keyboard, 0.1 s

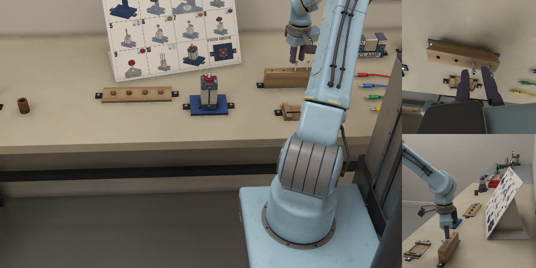R 289 801 1274, 0 100 0, 89 0 46, 21. Camera 901, 1 66 75, 100 -1 0

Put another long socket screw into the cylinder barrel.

> d1 w1 x10
